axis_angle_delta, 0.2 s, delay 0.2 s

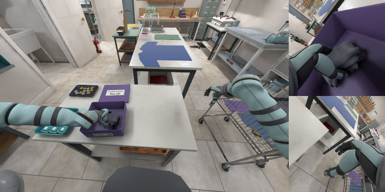R 521 -316 130, -1 2 -100, 100 0 -1, 60, tips 13 3 105, 18 76 105, 3 75 105. L 401 263 17, 0 0 -100, -100 0 0, 50, tips 13 -8 105, 18 -71 106, 4 -71 106. Base. Head 6 41. Camera 124 8 543, 68 7 -73, 10 -100 -1

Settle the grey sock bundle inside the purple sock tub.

right position: 3.9 4.8 -0.5; rotation: 0.97 -0.16 0.20 1.4; gripper: 6.0; thumb: 0.0 0.0 0.0; index: 0.0 0.0 0.0; middle: 0.0 0.0 0.0
left position: 0.0 0.0 0.7; gripper: 6.1; thumb: 0.0 0.5 -0.1; index: 0.0 -0.4 -0.1; middle: 0.0 -0.6 -0.1
base: 0.0 0.0 0.0
